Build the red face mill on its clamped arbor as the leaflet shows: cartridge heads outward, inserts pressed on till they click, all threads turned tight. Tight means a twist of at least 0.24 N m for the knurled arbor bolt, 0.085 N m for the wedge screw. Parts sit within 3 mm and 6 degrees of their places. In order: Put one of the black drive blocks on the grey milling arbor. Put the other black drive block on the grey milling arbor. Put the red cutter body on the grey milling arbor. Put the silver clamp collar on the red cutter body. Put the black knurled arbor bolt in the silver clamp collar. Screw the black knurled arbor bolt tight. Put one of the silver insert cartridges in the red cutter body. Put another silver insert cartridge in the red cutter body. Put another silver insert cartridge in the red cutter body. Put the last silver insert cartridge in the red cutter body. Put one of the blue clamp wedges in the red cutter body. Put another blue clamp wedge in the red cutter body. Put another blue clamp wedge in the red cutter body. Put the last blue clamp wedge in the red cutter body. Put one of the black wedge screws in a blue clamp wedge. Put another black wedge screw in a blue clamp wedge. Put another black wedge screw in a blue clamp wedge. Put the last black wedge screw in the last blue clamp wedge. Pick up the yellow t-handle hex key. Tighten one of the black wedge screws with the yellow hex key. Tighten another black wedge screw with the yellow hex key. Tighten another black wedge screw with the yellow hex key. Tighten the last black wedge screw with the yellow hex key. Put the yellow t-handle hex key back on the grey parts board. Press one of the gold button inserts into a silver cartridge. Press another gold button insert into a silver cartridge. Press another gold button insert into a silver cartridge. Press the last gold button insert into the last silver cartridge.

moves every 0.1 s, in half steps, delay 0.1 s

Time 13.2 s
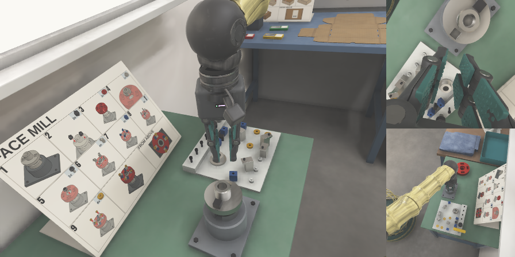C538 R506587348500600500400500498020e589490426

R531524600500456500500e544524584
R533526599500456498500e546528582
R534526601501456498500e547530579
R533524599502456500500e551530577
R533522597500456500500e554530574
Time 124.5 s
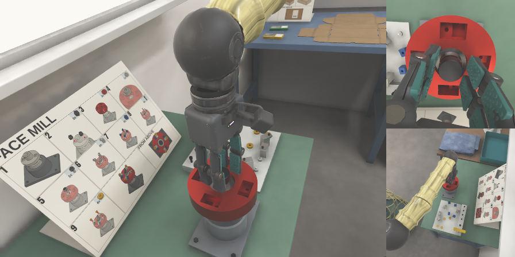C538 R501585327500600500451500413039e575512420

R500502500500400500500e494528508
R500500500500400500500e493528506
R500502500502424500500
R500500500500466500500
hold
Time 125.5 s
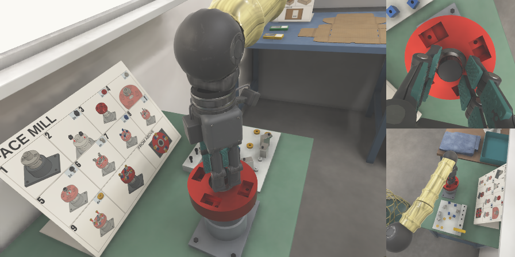C538 R501585327500600500530500405029e574517422

hold
R501500498500526500500e500498498
R501500498500568500500e501488496
R501500498500594500500e503480493
R502500500500602500500
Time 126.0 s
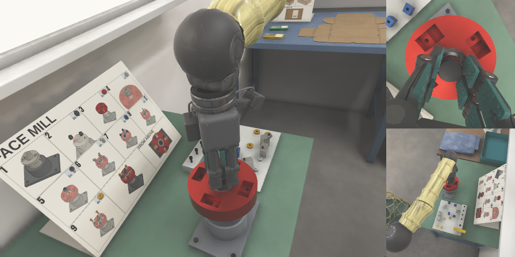C538 R501585327500600500497500400029e575515421

R502500500500602500500e504474491
R502500500500602500500
R502498500500602500500e506472490
R502498500500604500500e506474490
R502498500500606500500
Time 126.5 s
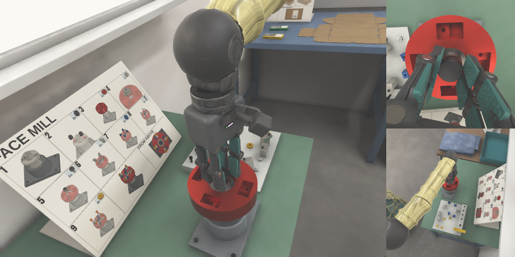C538 R501586327500600499411500454029e576507419

R502498500500606500500e507466486
R502498500500606500500
R502498500500608500500e508464482
R502498500502608500500
R502498500502606500500e509462477
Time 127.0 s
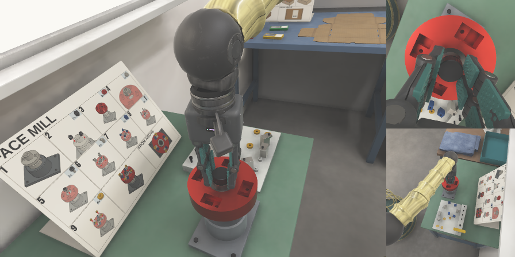C538 R501586327500600499409500542029e579497414

R502498500502608500500
R502498500500608500500e510460473
R502498500500608500500
R502498500500606500500e513458466
R502498500502606500500
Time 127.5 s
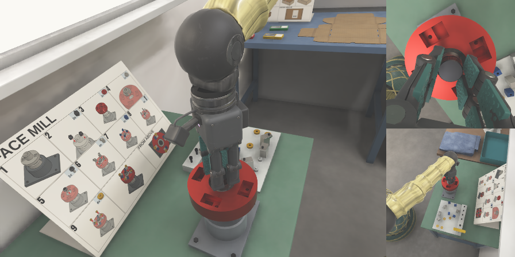C538 R501586327500600499488501599029e582486407

R502496500502610500500e513456458
R502496500502612500500
R502496500500612500500e515454449
R502496500500614500500
R502496500502614500500e519454438
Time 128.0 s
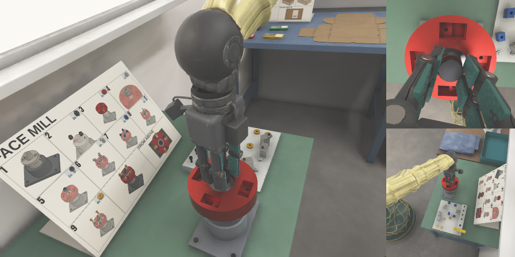C538 R501586327500600500580500560029e586474394

R502496500502614500500
R502496500502616500500e521458430
R502494500502592500500
R502494500502542500500
hold
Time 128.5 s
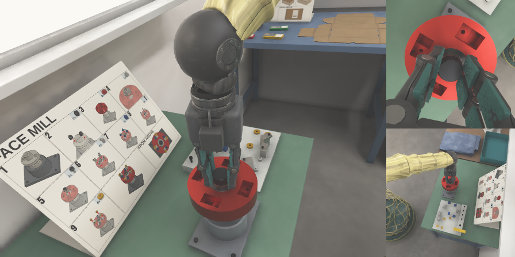C538 R501586327500600500595500469029e590466380

hold
R502494500500500500510
hold
hold
hold
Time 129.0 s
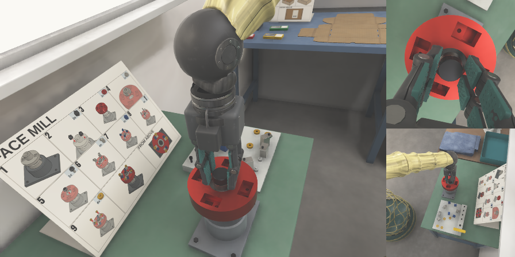C538 R501586327500600500595500468039e590466379

R498502500502492500500
R500502500502452500500e491518531
R501500498500410500500
R500500502498392500500e483538568
R500500502500388500500e480542566
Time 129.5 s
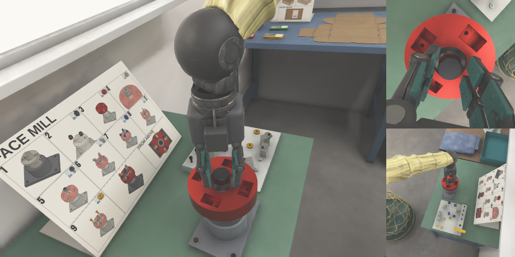C538 R501586327500600500597500524039e587471389

R500502498500388500500
R500502498500388500500e482546554
R500500500500388500500
R500500500500388500500e484548547
R500500500502388500500
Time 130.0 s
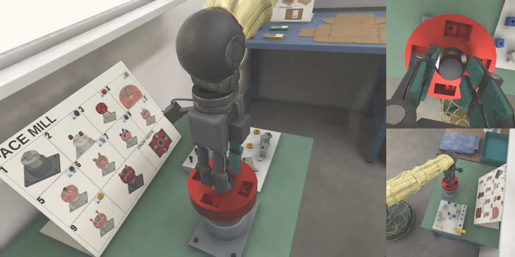C538 R501586327499600500526500597039e583483404

R500502500502388500500e484548539
R500500498500390498500
R500502500500392498500e487546532
R502500500500394500500
R501500498500394500500e489540525
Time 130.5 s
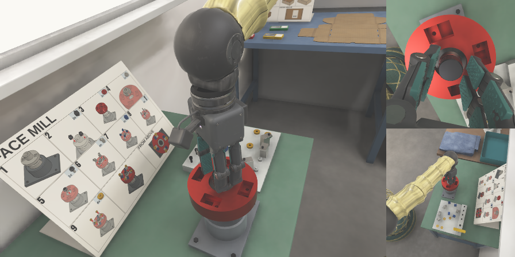C538 R501586327500600500430500571039e579495413

R500500498500394500500
R500502500500394500500e490540521
R500502500500394500500
R502500500500394500500e491538516
R500500498500394500500
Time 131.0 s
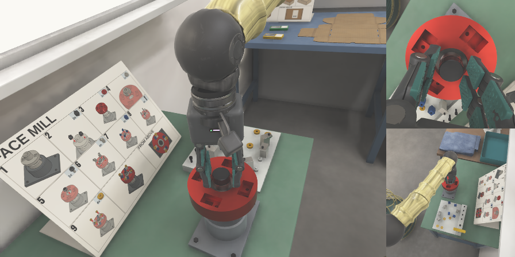C538 R501585327500600499402500479039e577505418

R500502500502396500500e490534509
R500500500502418500500
R501500498500460500500
hold
R502500500500500500500
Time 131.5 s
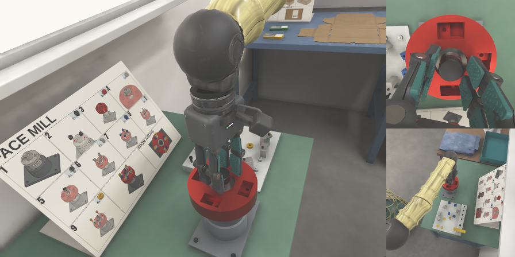C538 R501586327500600500430500428039e576510420

R500500500
R500500500500500500461
hold
hold
hold
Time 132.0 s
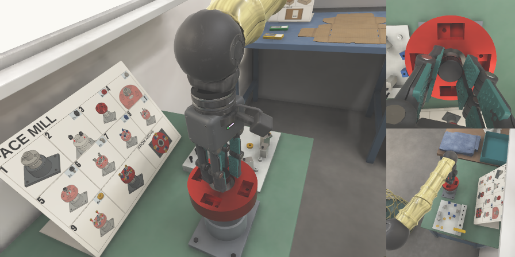C538 R501586327500600500430500428030e576510420

R500500500500520500500
R500500500500562500500e503486495
R500500500500594500500
R502500500500604500500e507470488
R502500500500606500500
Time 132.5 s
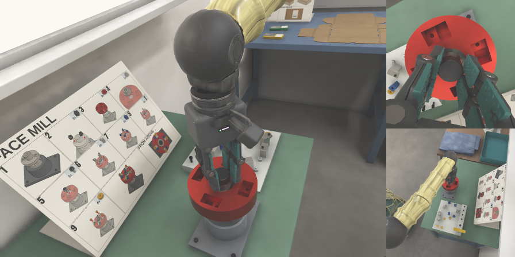C538 R501586327500600499400500491029e577505418

R502498500500604500500e509466488
R502498500500606500500
R502498500500606500500e508464480
R502498500502604500500
R502498500502606500500e511460475
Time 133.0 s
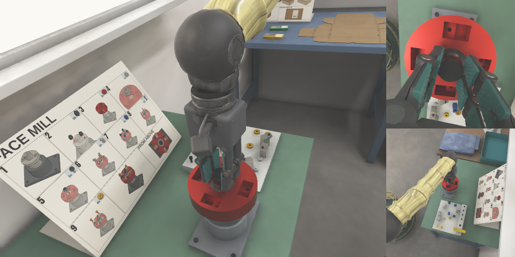C538 R501586327500600499439500579029e579495413

R502498500500606500500
R502498500500606500500e512458471
R502498500500610500500
R502498500500610500500e514456462
R502498500502610500500
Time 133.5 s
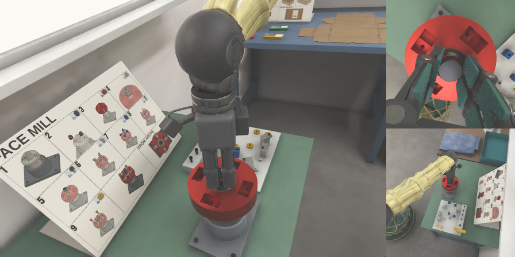C538 R501586327499600499526501596029e582484404

R502498500502610500500e514456454
R502496500502612500500
R502496500500612500500e516456445
R502496500500608500500
R502496500500582500500e514468454
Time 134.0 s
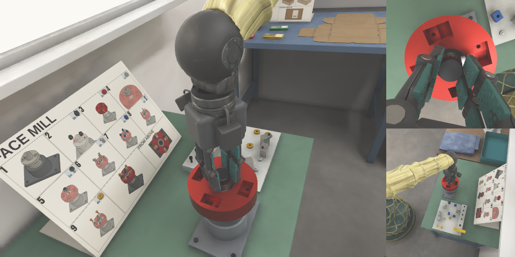C538 R501586327500600500597500525029e587472391

R502496500502554500500
R502496500502540500500
R502496500502536500500e506488480
R502496500500524500500
R502496500500508500500
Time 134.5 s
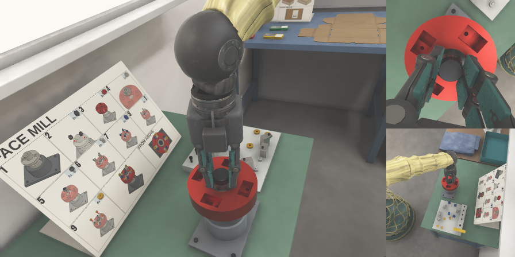C538 R501586327500600500599500486029e588468384

hold
hold
R502496500500520500500
R502494500500542500500
R502494500500550500500
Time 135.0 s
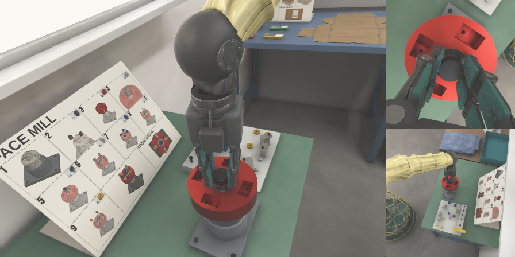C538 R501586327500600500594500466029e589467381

R502494500500548500500e510486471
R502494500502530500500
hold
R502496500500502500500
hold
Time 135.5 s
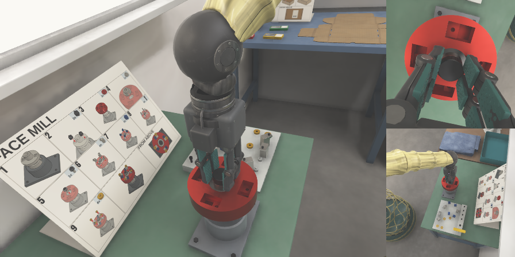C538 R501586327500600500586500450029e590465377

R502496500500500500510
hold
hold
hold
R500500500500492500500
R500500500500450500500e492514535
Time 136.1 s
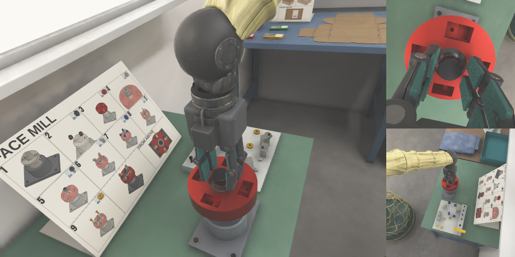C538 R501586327500600500588500452039e590465377

R500500500500406500500
R499502502500388500500e480538572
R500502500500384500500
R500500500500384500500e482544564
R501500498500384500500e481548562
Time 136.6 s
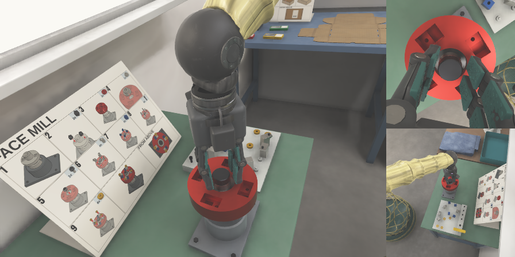C538 R501586327500600500592500539039e586475394

R500502500500386498500
R500502500500390500500e484546547
R500500498500390500500
R502500500502390500500e484546539
R500500500502392500500
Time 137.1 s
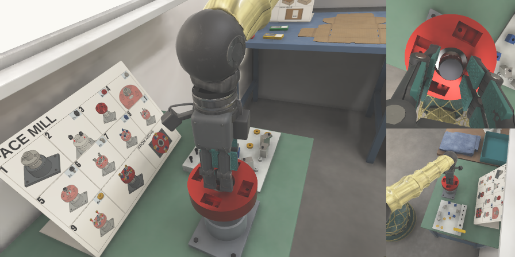C538 R501586327499600500499500600039e581487407

R500502500500394500500e487544532
R500500498500394500500
R500500500500392498500e487544524
R500500500500394498500e489544525
R500502500500396500500e491540523
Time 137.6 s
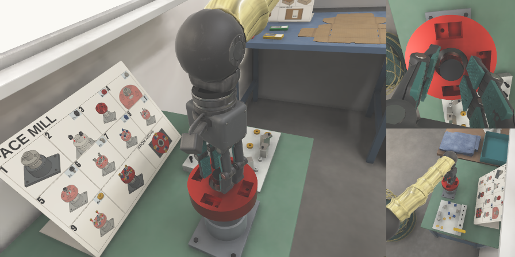C538 R501586327500600499420501560039e578499415

R501500498500406500500
R501500498500446500500
hold
hold
R500500500500502500460
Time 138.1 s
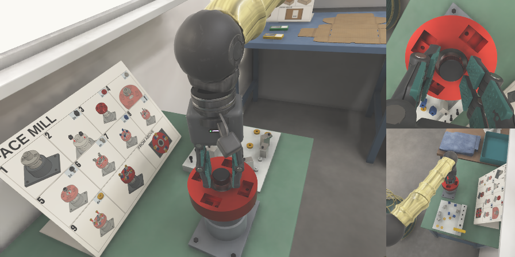C538 R501586327500600499401500511039e577502417

hold
hold
hold
hold
hold
R502498500500512500500e500502502
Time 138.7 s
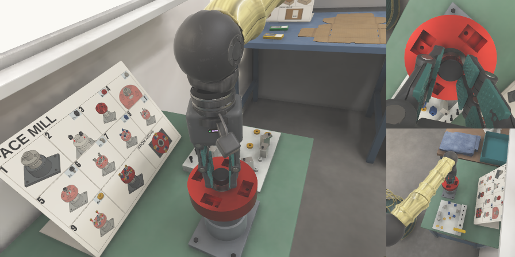C538 R501586327500600499401500512029e577502417

R502498500500520500500
R502498500500518500500
hold
hold
R502498500500512500500
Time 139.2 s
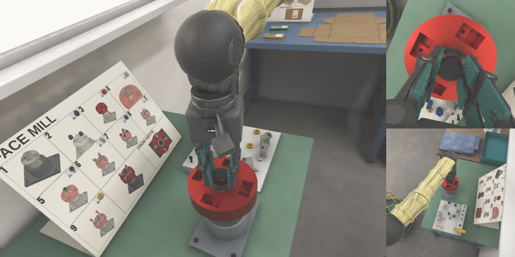C538 R501586327500600500402500521029e578502417

R502498500500522500500
R502498500500518500500
hold
hold
R502498500500514500500
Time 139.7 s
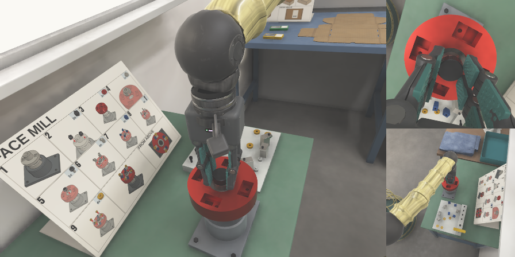C538 R501586327500600499405500531029e578500416

R502498500500524500500e499496496
R502500500500518500500
hold
hold
R500500500500500500500
hold
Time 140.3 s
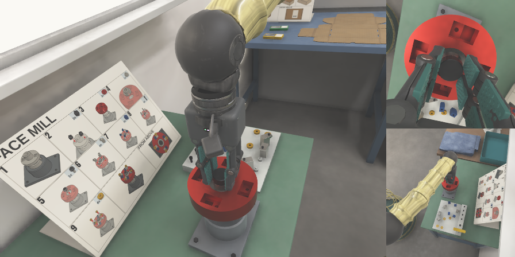C538 R501586327499600499408500540029e578500416

hold
hold
R500500500500500500510
hold
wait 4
R501464498500502500500
